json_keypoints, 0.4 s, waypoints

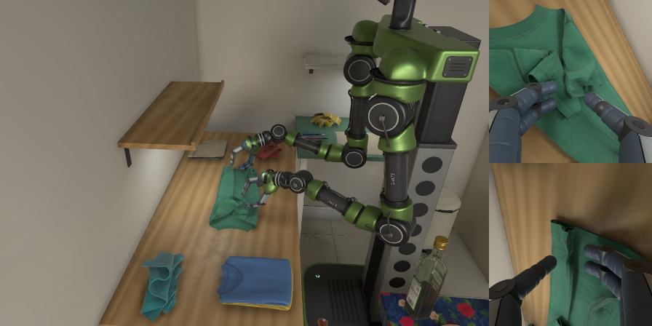R 565 -234 45, 58 17 -80, -77 -23 -60, 33, tips 0 -26 145, 12 24 147, -12 24 146. L 493 39 57, 71 0 -70, 52 -67 53, 33, tips 0 26 146, 12 -24 147, -12 -24 146. Base. Camera 395 1179 891, 8 -86 -51, -100 -9 -1
{"right": {"points": [496.1, -254.6, 141.0, 585.7, -228.3, 61.1, 545.2, -240.5, 29.2], "thumb": [0.0, -25.9, 145.3], "index": [11.5, 24.2, 146.6], "middle": [-11.5, 24.2, 146.2]}, "left": {"points": [407.8, 39.7, 141.3, 507.0, 21.4, 71.1, 479.7, 57.0, 43.1], "thumb": [0.0, 25.6, 145.7], "index": [11.5, -24.3, 146.7], "middle": [-11.5, -24.4, 146.4]}, "base": [0.0, 0.0, 0.000]}

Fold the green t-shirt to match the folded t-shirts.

{"right": {"points": [436.6, -264.7, 228.0, 504.5, -241.1, 127.9, 464.1, -274.8, 108.3], "thumb": [0.0, -27.6, 145.2], "index": [11.5, 25.9, 146.6], "middle": [-11.5, 26.1, 146.0]}, "left": {"points": [409.5, 99.4, 229.8, 477.0, 74.6, 129.7, 448.7, 121.0, 115.0], "thumb": [0.0, 27.2, 145.6], "index": [11.5, -26.2, 146.7], "middle": [-11.5, -26.4, 146.3]}, "base": [0.1, 0.0, 0.000]}
